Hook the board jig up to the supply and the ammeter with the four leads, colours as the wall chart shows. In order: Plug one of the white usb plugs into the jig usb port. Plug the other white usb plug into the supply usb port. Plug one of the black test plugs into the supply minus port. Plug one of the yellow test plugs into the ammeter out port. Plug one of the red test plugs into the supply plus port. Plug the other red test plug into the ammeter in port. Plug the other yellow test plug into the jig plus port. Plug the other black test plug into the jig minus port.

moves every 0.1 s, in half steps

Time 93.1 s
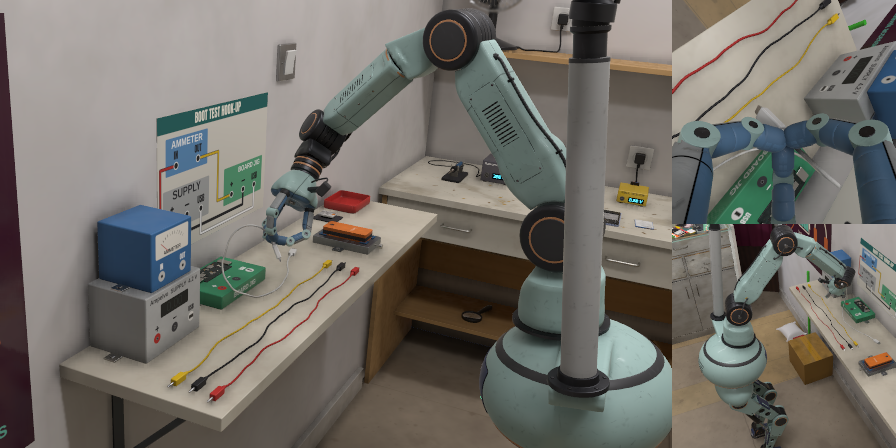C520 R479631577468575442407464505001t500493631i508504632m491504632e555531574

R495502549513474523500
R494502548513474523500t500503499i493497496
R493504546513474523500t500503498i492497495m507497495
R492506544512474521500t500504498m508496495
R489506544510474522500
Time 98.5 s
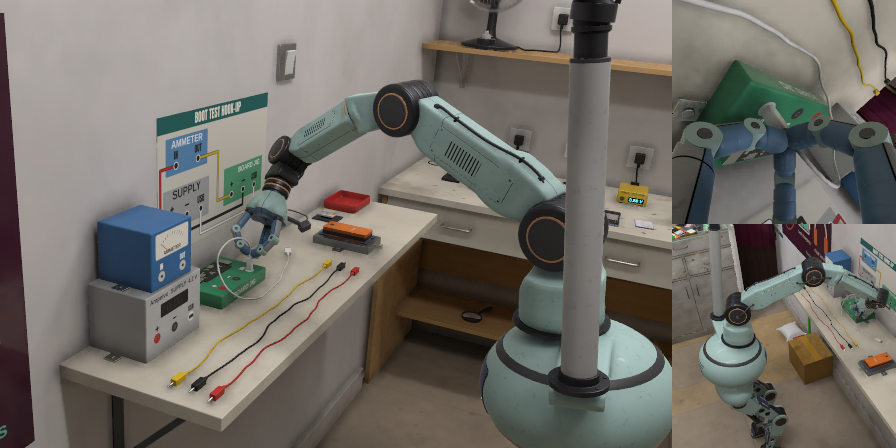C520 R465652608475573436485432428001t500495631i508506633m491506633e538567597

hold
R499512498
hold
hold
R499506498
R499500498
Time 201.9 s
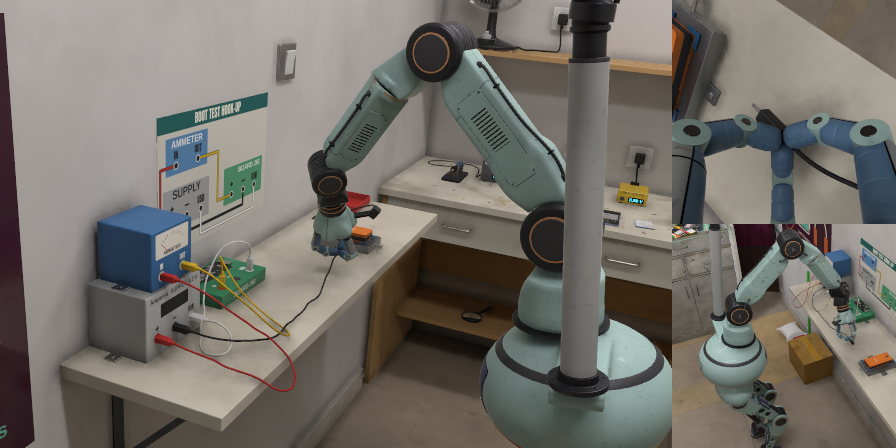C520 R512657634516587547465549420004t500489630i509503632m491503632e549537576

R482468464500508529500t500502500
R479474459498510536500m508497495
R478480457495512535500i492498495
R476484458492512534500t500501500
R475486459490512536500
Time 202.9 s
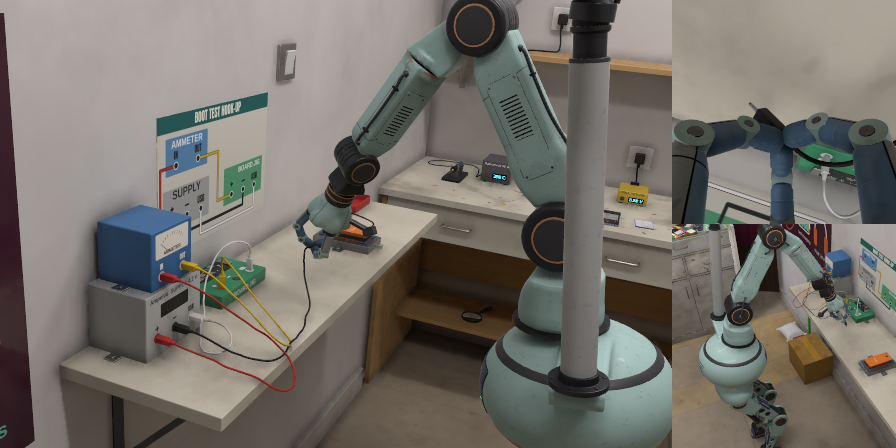C520 R496647611468588534429501430002t500491629i509502632m492503632e563524565

R466490465480514531500t500501500
R466492465479512529500
R465492466476512529500
R462492470475512527500m509497495
R461492471474512525500
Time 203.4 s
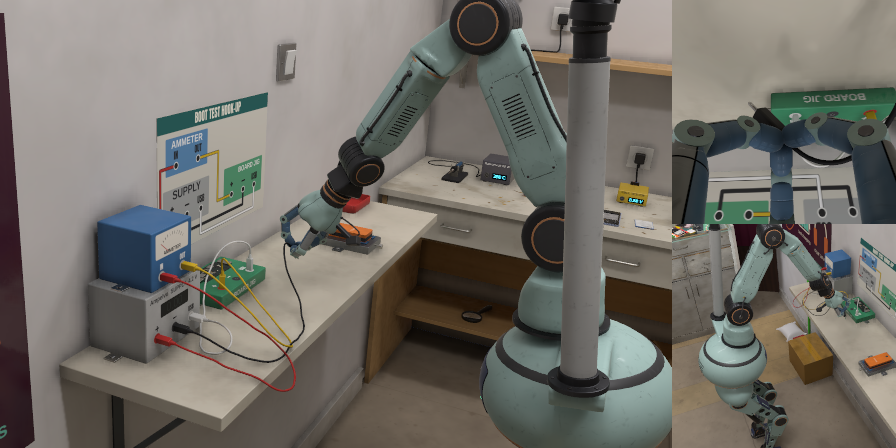C520 R486644602448583521425468443002t500491630i509502633m492502633e564523564

R459492472473512524500t500502500
R457492476473512524500i491497494
R455490480471510522500
R455490484469510521500i490497494m509497494
R457494486469510521500t500502499
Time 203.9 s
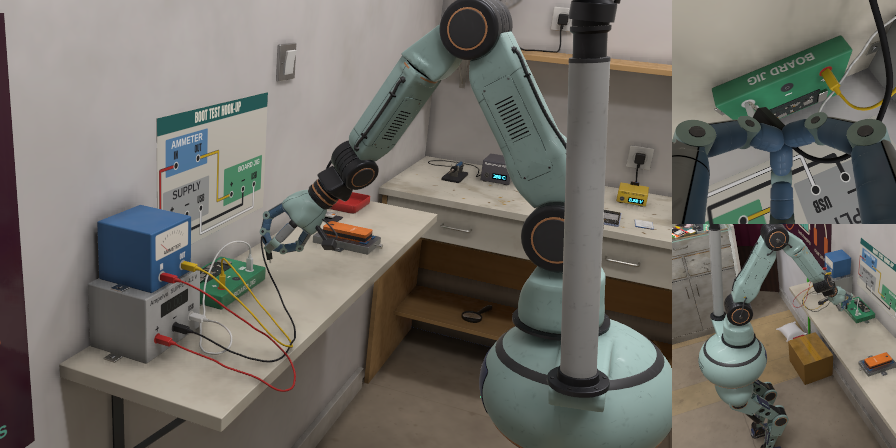C520 R473642596433574505429439464002t500491630i509502633m492502633e561525566

R454496490470510520500
R451500495468510517500
R451502499467510515500
R462510504470508513500
R472518505476506511500
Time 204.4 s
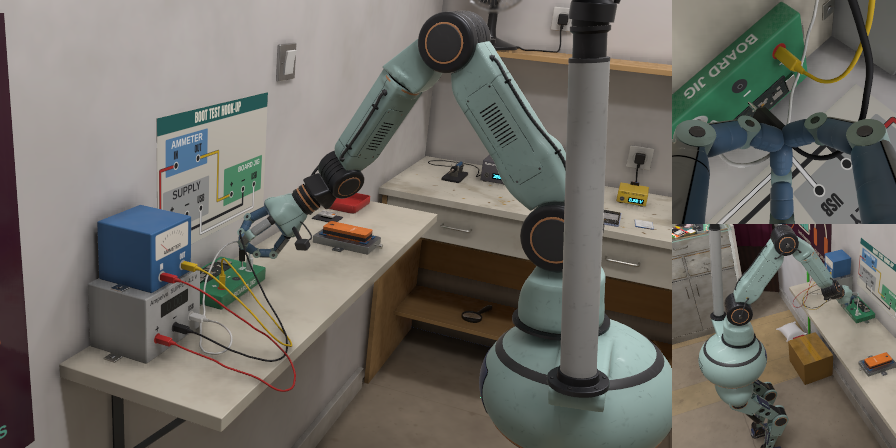C520 R461642595424564493437424489002t500491630i508502633m492502633e553532572

R482524505487504506500
R491526504
R496518501
hold
hold
hold
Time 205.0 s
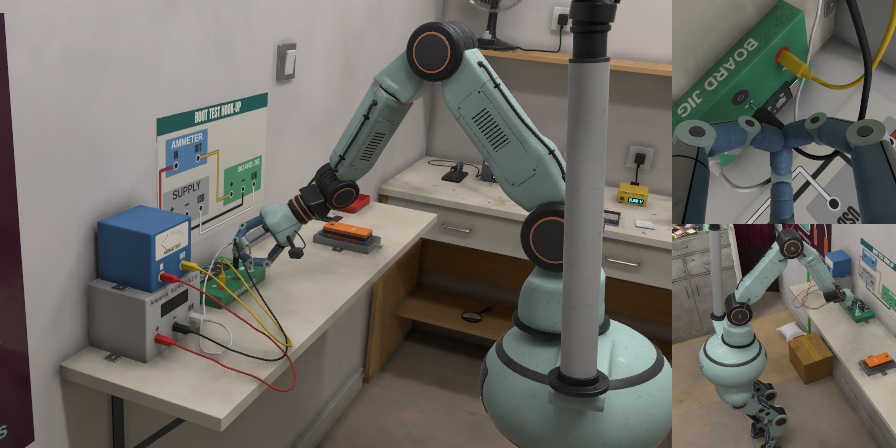C520 R458647595422562491439421494002t500491630i508502633m492502633e549537575

R501502502
R501504502499500498500
R501506502
R501506502499500498500
R501508502499500498500
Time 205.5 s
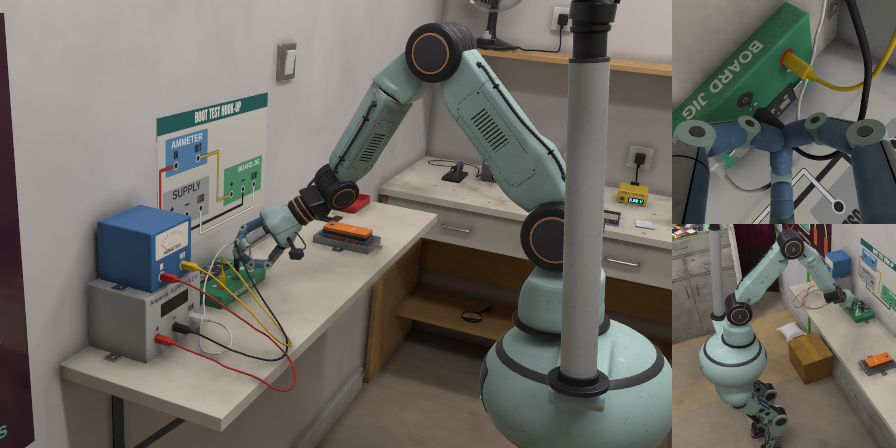C520 R459648596423562490438422495002t500491630i508502633m492502633e548537576

R501510502
R501512502
R500510500
R500508500
Rm510497494
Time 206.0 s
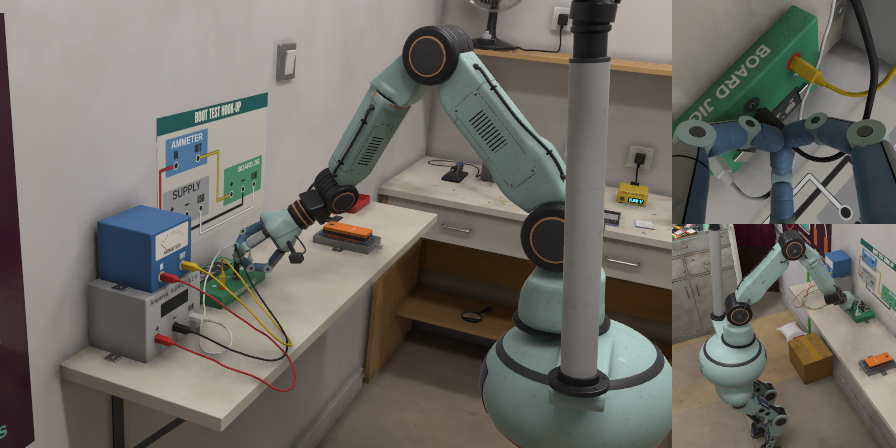C520 R459650596423563490438422495002t500491630i508502633m492502633e547539576

hold
hold
R500506500499500498500t500502499
R500510500
R503514501501500497500
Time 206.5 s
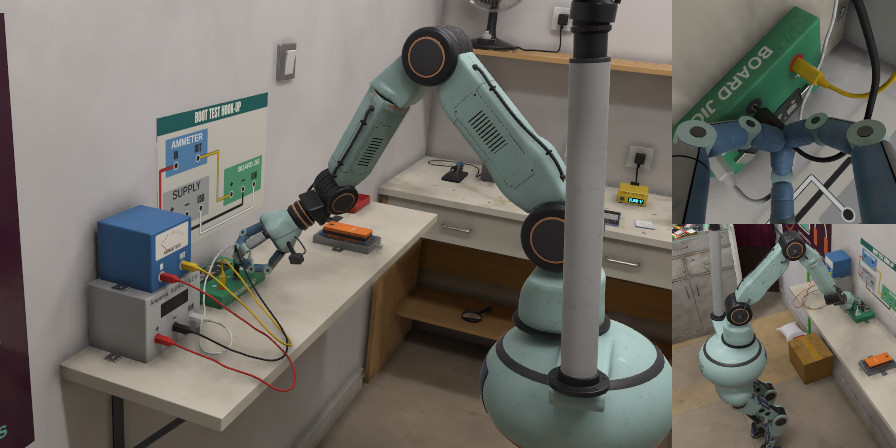C520 R459651596423563490437422495001t500492630i508503633m492503633e547539577

R503514501
R502514499499500496500
R502516499
R502518499
R500520500
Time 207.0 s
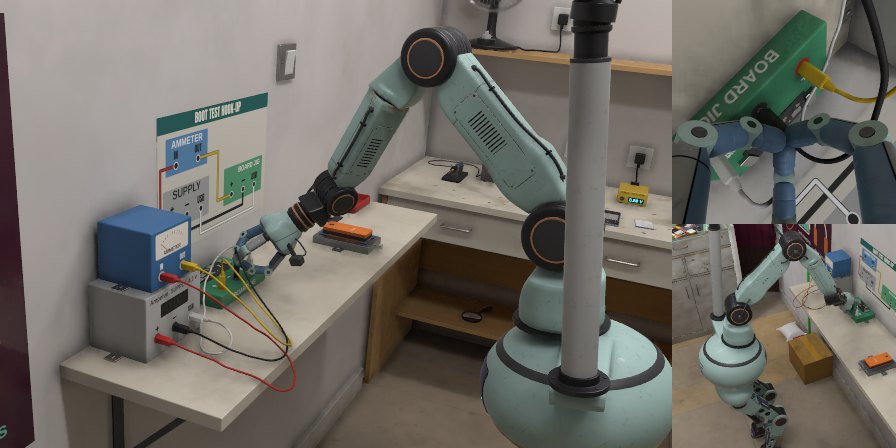C520 R459653596424564490436423495002t500492630i509504634m492504633e546539577

R500520500
hold
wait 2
R498502501500500500500
hold
hold
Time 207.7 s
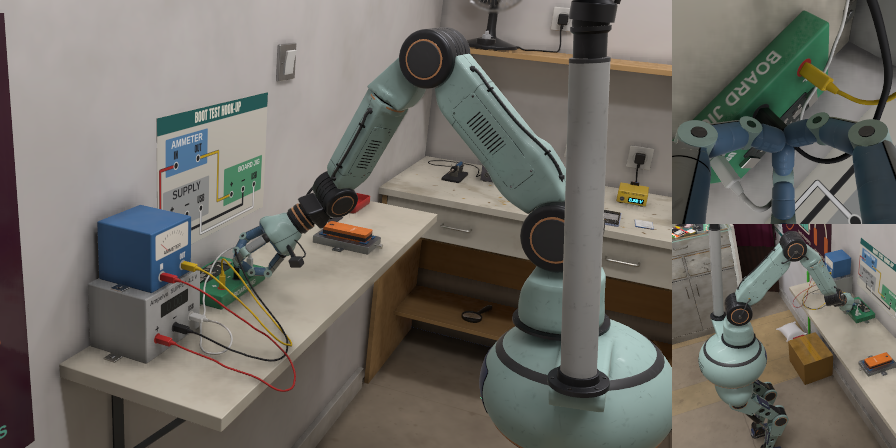C520 R459653596424564490436423495001t500492630i509503634m492503633e546540577

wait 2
R500500500
R500498500
R500496500
R500494500t500501500i492498495m507497495
Ri491498495
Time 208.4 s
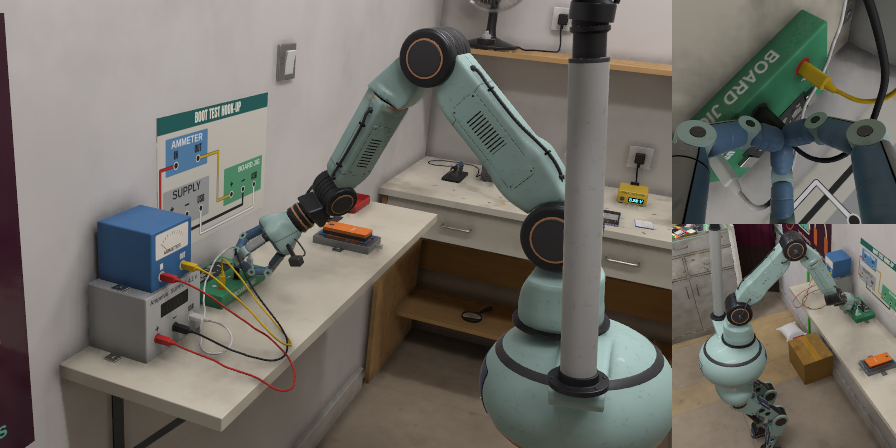C520 R459652596424564490436423495001t500491631i509502634m492502633e546539577

Rt500502499i490498494m509497494
R501498502t500503499
Rt500503498i489497493m510497493
Ri490497493
Rt500499499i494500495m505500495
Rt500493501i503505498m496505498
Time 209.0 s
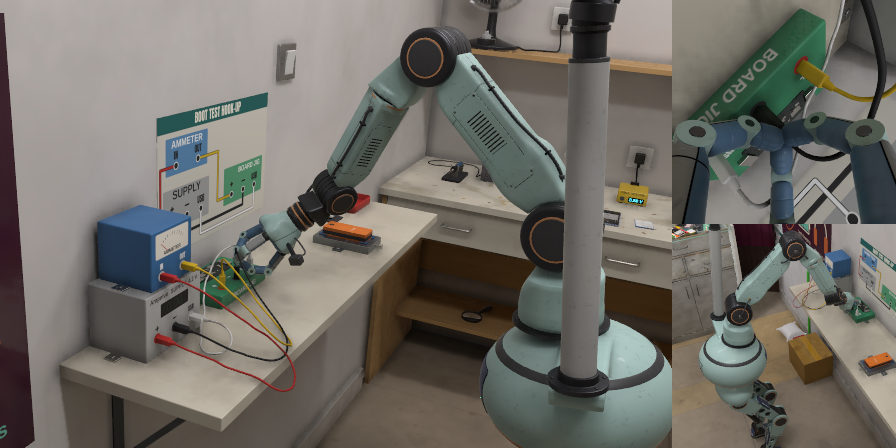C520 R459652596424564490436423495002t500490630i509502633m492502633e547539577

Rt500488503i509508499m490508500
Rt500490502i510508500m489508501
hold
hold
Ri501501500m499501500
hold
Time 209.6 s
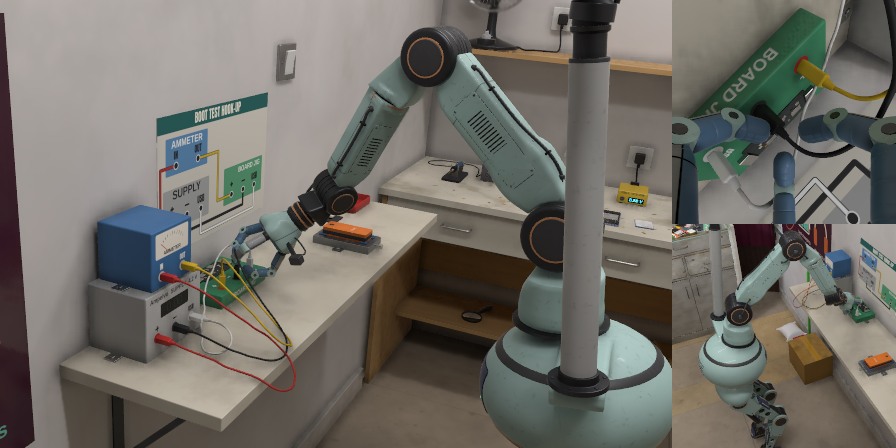C520 R459652596424564490436423495026t500479633i518511633m482511633e547539577

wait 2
R506496501
R513492501
R525488498
R538484496
R558482492
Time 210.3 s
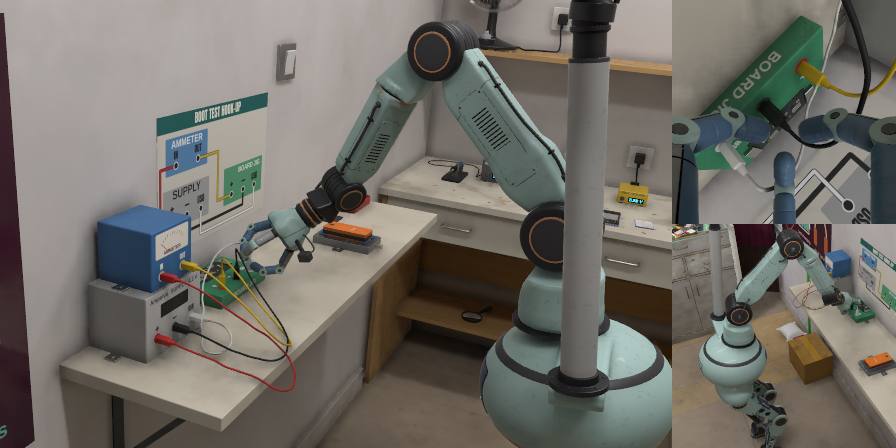C520 R463650596424564490436423495026t500479633i518511633m482511633e550536576

R571484490
R577486489
R577486489
R576478491499500498500
R569468494496500498500
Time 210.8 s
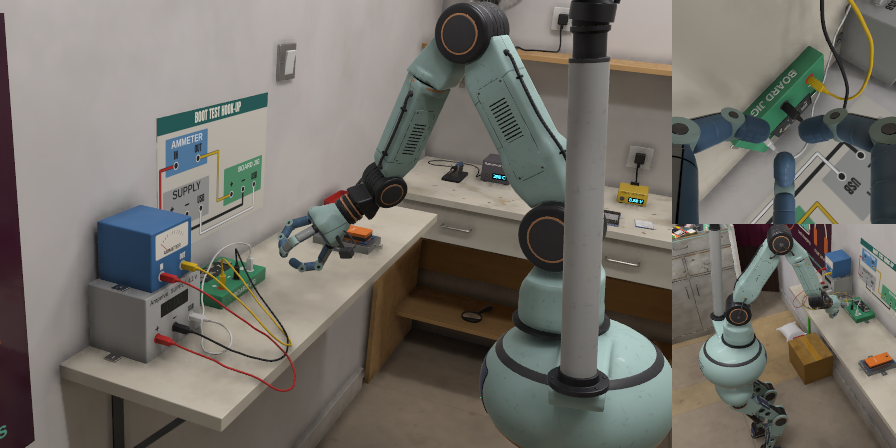C520 R483645593424564490436423495026t500479633i518511633m482511633e562527573

R558452499
R543438507
R530438509502498499500
R517448508503498501500
R510460508
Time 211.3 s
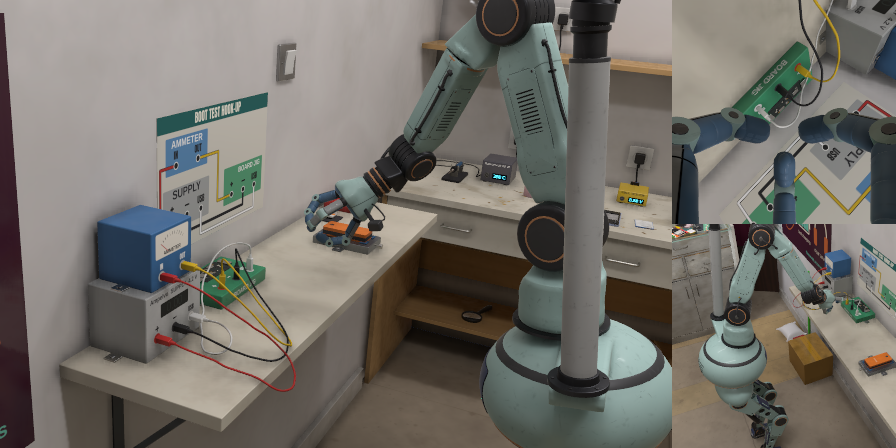C520 R496630594424564490436423495026t500479633i518511633m482511633e577518564

R506474505
R502486503
hold
hold
hold
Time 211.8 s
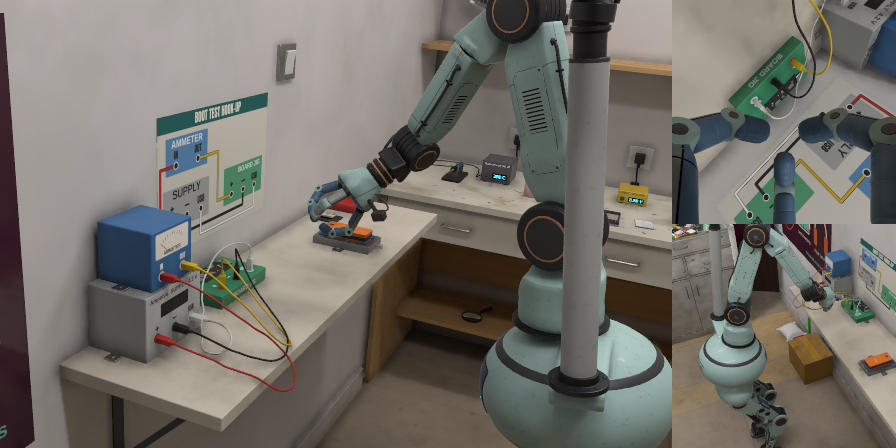C520 R497626595424564490436423495026t500479633i518511633m482511633e579517562

hold
hold
hold
hold
hold
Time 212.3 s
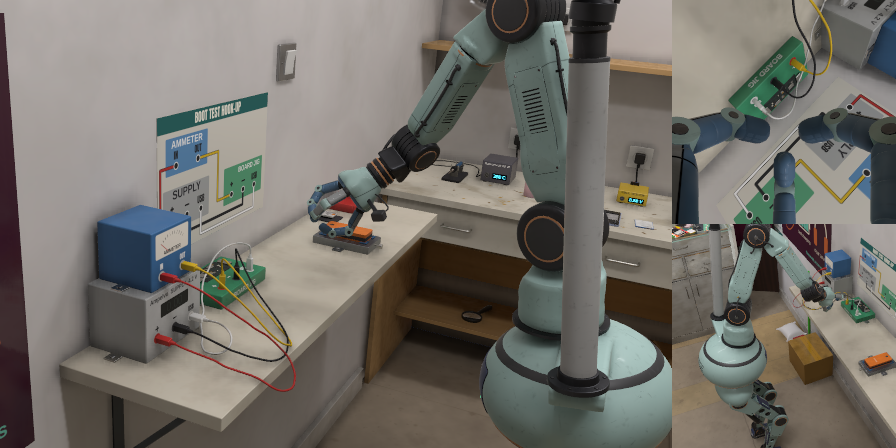C520 R497626595424564490436423495026t500479633i518511633m482511633e579517562

done
